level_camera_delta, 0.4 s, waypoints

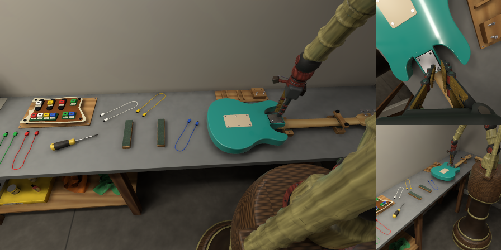R 462 725 668, 0 100 0, 33 0 94, 17. Base. Camera 832, 2 78 62, 100 -3 0

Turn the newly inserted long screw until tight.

R502499496500387500500 B500500500
